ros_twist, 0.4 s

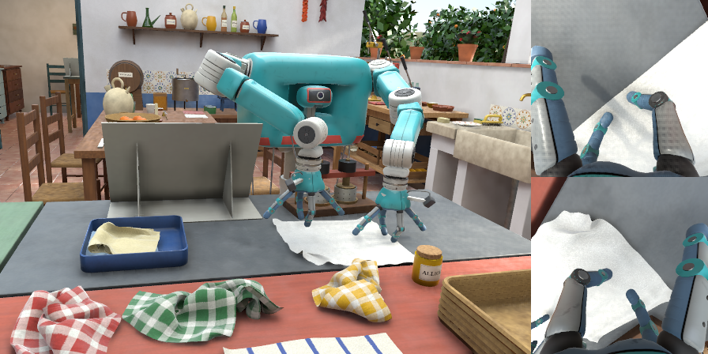R 533 -202 64, 0 0 -100, -100 8 0, 32, tips 0 -22 123, 96 0 108, 0 23 123, -96 0 108. L 561 29 13, 1 0 -100, 100 -8 1, 32, tips 0 23 123, 97 0 108, 0 -22 123, -96 0 108. Base. Camera 1489 -644 452, -91 32 -26, 32 95 4

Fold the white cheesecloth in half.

right_twist: {linear: {x: -0.005, y: 0.008, z: -0.001}, angular: {x: 0.00, y: 0.00, z: 0.00}}
right_gripper: {position: 0.031}
right_thumb: {thumb_x: 0.000, thumb_y: 0.000, thumb_z: 0.000}
right_index: {index_x: 0.000, index_y: 0.000, index_z: 0.000}
right_middle: {middle_x: 0.000, middle_y: 0.000, middle_z: 0.000}
right_ring: {ring_x: 0.000, ring_y: 0.000, ring_z: 0.000}
left_twist: {linear: {x: -0.002, y: 0.017, z: 0.000}, angular: {x: 0.00, y: 0.00, z: 0.00}}
left_gripper: {position: 0.033}
left_thumb: {thumb_x: 0.000, thumb_y: 0.000, thumb_z: 0.000}
left_index: {index_x: 0.000, index_y: 0.000, index_z: 0.000}
left_middle: {middle_x: 0.000, middle_y: 0.000, middle_z: 0.000}
left_ring: {ring_x: 0.000, ring_y: 0.000, ring_z: 0.000}
cmd_vel: {linear: {x: 0.000, y: 0.000}, angular: {z: 0.000}}
